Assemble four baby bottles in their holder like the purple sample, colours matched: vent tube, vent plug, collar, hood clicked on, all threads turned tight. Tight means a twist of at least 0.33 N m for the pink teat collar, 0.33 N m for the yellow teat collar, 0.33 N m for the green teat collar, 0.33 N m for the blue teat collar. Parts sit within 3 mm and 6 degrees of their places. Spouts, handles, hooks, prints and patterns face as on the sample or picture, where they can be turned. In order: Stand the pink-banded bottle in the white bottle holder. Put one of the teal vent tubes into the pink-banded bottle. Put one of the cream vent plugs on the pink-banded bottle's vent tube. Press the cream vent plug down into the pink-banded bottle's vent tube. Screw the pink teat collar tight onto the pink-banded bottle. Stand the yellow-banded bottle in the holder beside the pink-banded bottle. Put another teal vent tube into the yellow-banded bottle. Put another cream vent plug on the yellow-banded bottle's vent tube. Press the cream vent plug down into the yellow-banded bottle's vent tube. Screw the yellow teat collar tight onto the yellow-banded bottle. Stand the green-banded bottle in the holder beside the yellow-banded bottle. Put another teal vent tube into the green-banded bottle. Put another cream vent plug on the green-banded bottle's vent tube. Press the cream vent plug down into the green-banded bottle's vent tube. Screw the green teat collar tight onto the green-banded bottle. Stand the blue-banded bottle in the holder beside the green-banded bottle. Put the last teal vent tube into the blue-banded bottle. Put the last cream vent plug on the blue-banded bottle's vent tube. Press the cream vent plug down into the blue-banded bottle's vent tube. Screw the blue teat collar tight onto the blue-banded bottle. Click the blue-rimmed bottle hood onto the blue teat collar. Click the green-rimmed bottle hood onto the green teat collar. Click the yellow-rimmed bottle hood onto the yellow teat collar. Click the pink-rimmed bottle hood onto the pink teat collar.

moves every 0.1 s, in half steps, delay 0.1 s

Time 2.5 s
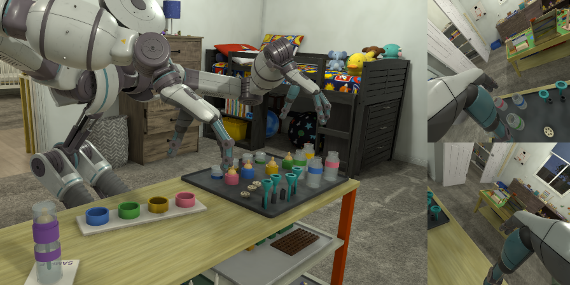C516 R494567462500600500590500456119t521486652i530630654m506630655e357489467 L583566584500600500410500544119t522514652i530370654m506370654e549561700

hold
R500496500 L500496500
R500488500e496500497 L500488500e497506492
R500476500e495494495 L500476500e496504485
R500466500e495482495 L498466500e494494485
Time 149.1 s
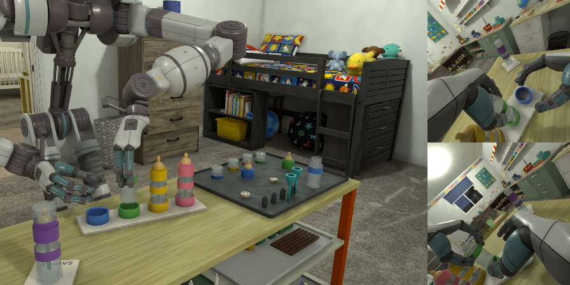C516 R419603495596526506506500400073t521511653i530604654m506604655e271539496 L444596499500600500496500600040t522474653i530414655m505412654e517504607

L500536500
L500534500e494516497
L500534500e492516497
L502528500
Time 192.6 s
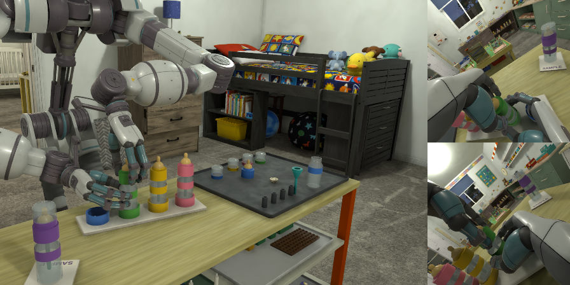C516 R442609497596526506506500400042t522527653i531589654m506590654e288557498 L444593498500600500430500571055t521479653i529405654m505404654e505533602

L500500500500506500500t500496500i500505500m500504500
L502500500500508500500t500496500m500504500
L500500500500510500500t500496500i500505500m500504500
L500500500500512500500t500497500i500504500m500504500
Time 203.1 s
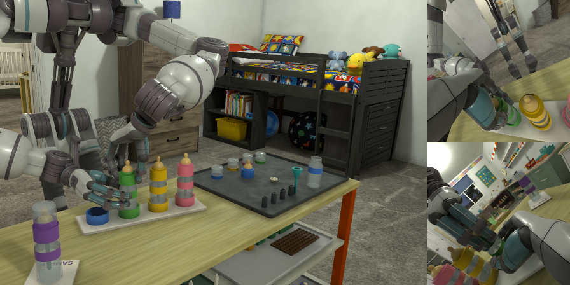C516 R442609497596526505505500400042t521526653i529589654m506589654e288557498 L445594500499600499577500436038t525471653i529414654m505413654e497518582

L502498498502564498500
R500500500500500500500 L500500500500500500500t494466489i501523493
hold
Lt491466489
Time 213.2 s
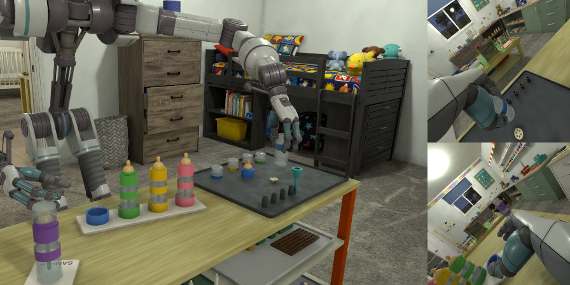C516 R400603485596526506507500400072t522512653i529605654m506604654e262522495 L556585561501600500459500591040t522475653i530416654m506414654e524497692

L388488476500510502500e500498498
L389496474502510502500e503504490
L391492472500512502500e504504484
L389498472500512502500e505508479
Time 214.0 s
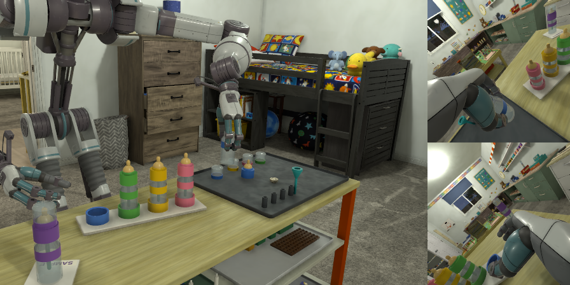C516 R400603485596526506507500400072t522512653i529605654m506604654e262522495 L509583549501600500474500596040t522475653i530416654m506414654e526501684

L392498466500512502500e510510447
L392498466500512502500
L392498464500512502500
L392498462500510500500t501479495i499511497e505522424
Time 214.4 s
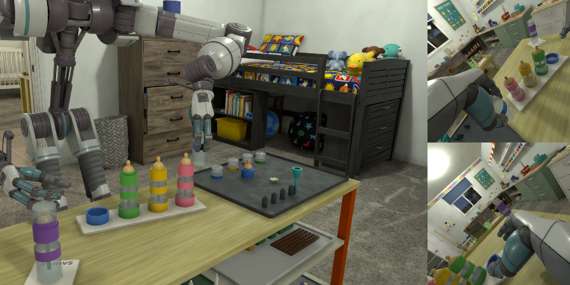C516 R400603485596526506506500400072t522512653i529605654m506604654e262522495 L489582543500600500481500598040t522475653i530416654m506414654e527503675

L392498462500510500500t501477495i499512497e502520417
L393500460500512500500t502476495i499513497m500510497e499524413
L395500458500512500500e493526408
L395502456500510502500e490528404
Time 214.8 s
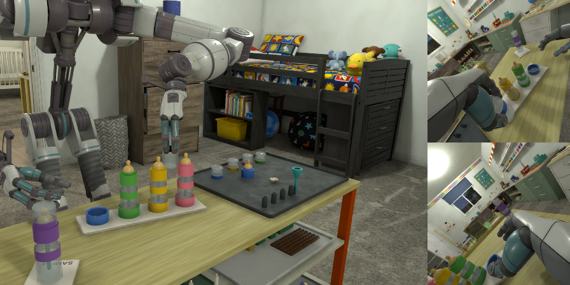C516 R400603485596526506506500400072t522512653i529605654m506604654e262522495 L466582534500600500489500599040t522475653i530416654m505414654e527508658

L398502453500510502500t501479495i500512497m501509497e484526399
L400508449500512500500t501480496i500511497m501508497e477528396
L403508443500512500500t501483497i499509498m501507498e471526393
L408514436500512500500i499509498e465528394
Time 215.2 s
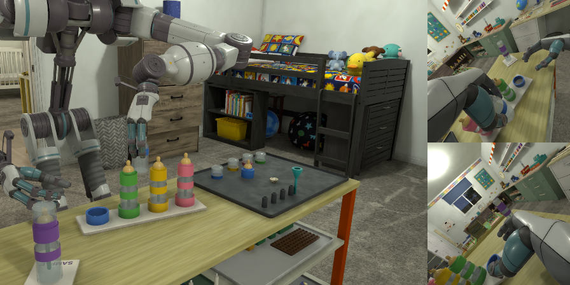C516 R400603485596526506506500400072t522512653i529605654m506604654e262522495 L445583524500600500497500600040t522475653i530416654m506414654e524514636

L415522429500510500500e461530395
L431526417498510500500t501482497i500510498m500508498e456524403
L449532410498510502500t501480496i500512497m500509497e456522413
L467534406498508502500t501477495i500513496e457518423
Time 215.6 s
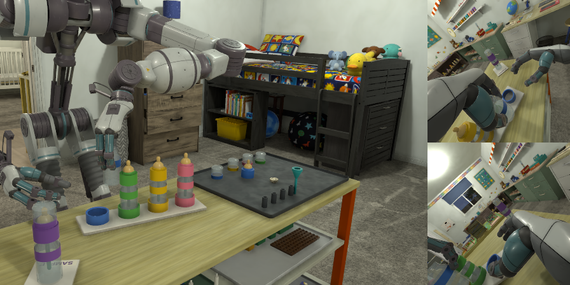C516 R400603485596526506506500400072t522512653i529605654m506604654e262522495 L427589505500600501505499600040t522475653i530415655m505414655e514520609

L483536411498506500500t501476495i499514496m501510497e461516434
L495526426
L499518451
L501508476
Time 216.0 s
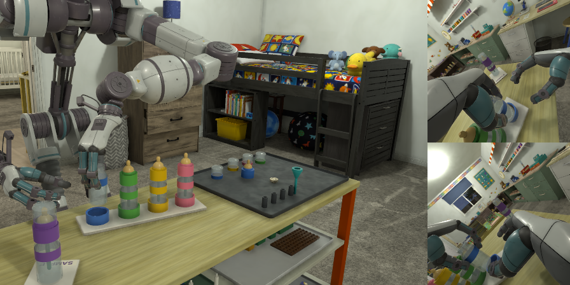C516 R400603485596526506506500400072t522512653i529605654m506604654e262522495 L424595490500600501508499600040t522475653i530416654m506414654e508522599

L503502492t501479495i500511497m500509497
Lt501483497i500508498m500507498
hold
L500502500
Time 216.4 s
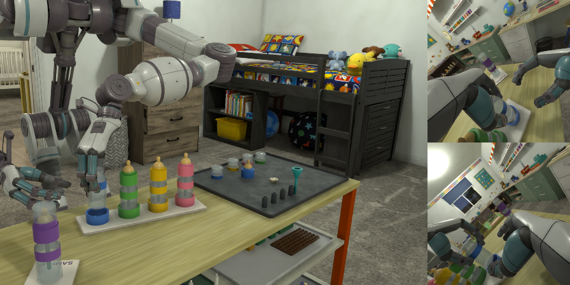C516 R400603485596526506507500400072t522512653i529605654m506604654e262522495 L425595488500600500508500600040t522475653i530416654m505414654e507523597

L500514500
L500526500
L500534500
L500536498
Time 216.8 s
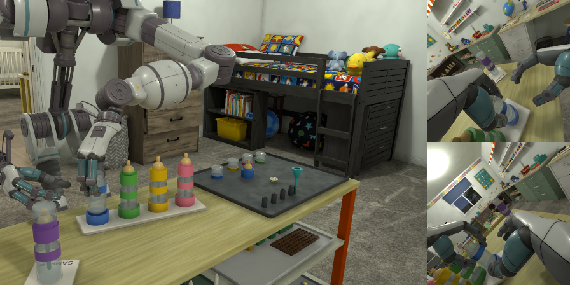C516 R400603485596526506507500400072t522512653i529605654m506604654e262522495 L425600488500600500508500600040t522475653i530416654m505414654e506526598

L500536500e492514499
L500530502
L500516500t501482497i499510498m501508498
Lt501483497i499509498
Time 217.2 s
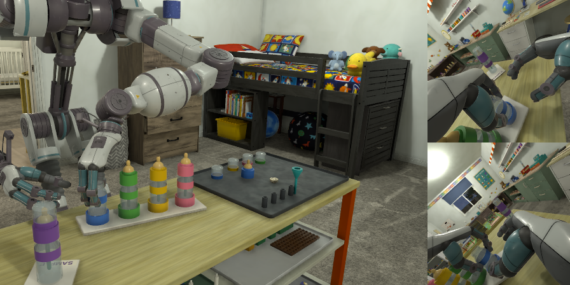C516 R400603485596526506507500400072t522512653i529605654m506604654e262522495 L424606488500600500508500600040t522475653i530415654m505414654e504529598

Lt501482497i499510498
Lt501480496i500511497m501509497
Lt501484497i500509498m500507498
Lt500495499i500503499m500503499
Lt500501500i500499500m500499500
L502502500502498500500
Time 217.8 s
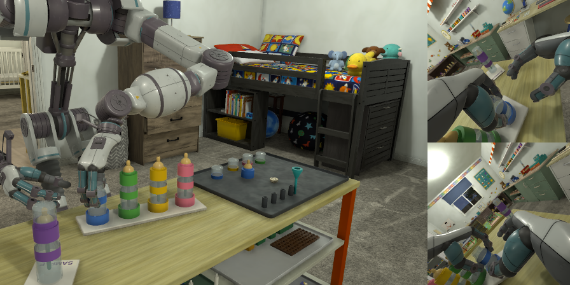C516 R400603485596526506507500400072t522512653i529605654m506604654e262522495 L424606488500600500508500600042t522476653i530415654m506413654e504529598

Lt500501500i500499500m500499500
L500500500500498500500t500501500i499499500m500499500
L500498500t500503500i499497500m500497500
L500482500500498500500t500506500i499491500m500492500
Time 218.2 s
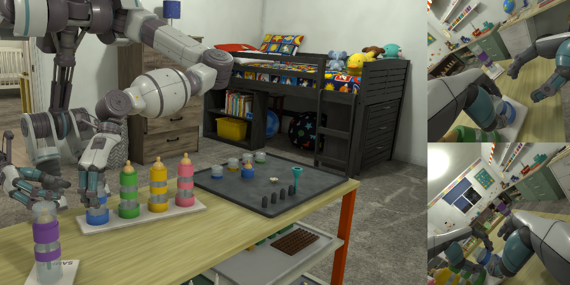C516 R400603485596526506507500400072t522512653i529605654m506604654e262522495 L424606488500600500507500600045t522478653i530413655m506411655e504529598

L500462500t500508500i500488500m500489500
L500432500t500505500m500492500e513462496
L504414503t500501500e519446497
L523406509e529440510
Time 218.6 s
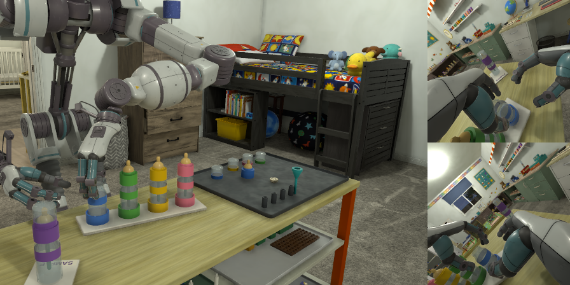C516 R400603485596526506507500400072t522512653i529605654m506604654e262522495 L425593488500600500506500600063t522484653i530401655m506401655e507522597

L545418523500498500500e538446532
L569436536500494500500e546454555
L587452543502490502500e546462571
L596470548502490502500e545470581
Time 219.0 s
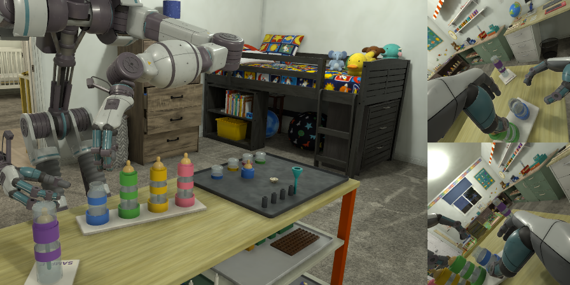C516 R400603485596526506507500400072t522512653i529605654m506604654e262522495 L435579494500600499503501600063t522484653i530401655m506401655e513514604

L596478548502490500500e542474585
L596486548500490498500e536480586
L598490547500490500500e532480588
L600496547502490500500e528480587
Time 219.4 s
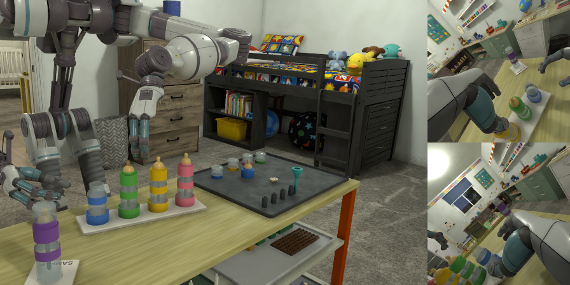C516 R400603485596526506507500400072t522512653i529605654m506604654e262522495 L456575504500600499496501600063t522484653i530401655m506401655e522508622

L600500549502490500500e522484586
L600502547500490500500e518486585
L601506545500490500500e514488581
L601512543502490500500e509490574
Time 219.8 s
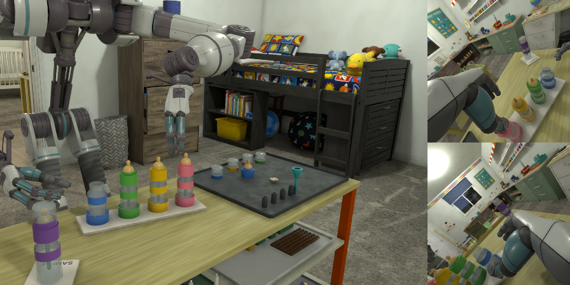C516 R400603485596526506507500400072t522512653i529605654m506604654e262522495 L480575516500600500487500599063t522484653i530401655m506401655e527504645

L601514539500490498500e506490570
L604518537500490498500
L602520537502490500500
L604516535500490500500
